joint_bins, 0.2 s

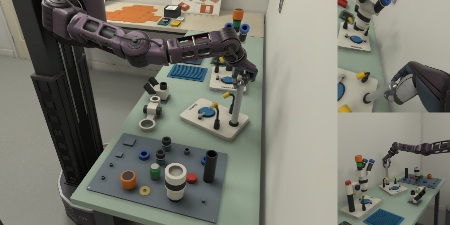R joints 75 14 -52 41 71 -67 -28, 684 -76 189, 0 0 -100, 70 71 0, 14, tips 14 20 104, 12 56 106, 5 37 59, -8 34 53, -18 34 48. Torso joints 693. Base. Camera 672 -918 651, -23 78 -59, 96 28 0

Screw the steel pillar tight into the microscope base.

128 128 128 128 128 128 128 56 123 128 128 132 128 128 128 128 128 128 128 128 128 128 128 128 128 128 128
